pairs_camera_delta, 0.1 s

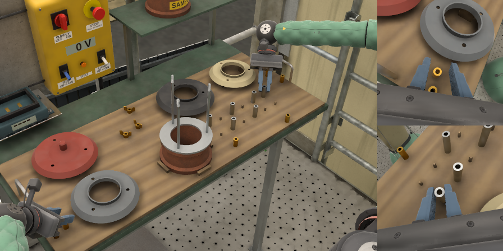R 272 -133 1663, -9 99 -12, -99 -8 7, 17. L -328 235 1209, 36 10 93, 87 34 -37, 34. Base. Camera 1043, 1 -75 -66

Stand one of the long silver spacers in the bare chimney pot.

R: position x=+0 y=+0 z=+0 grip=-17 | L: position x=+0 y=+0 z=+0
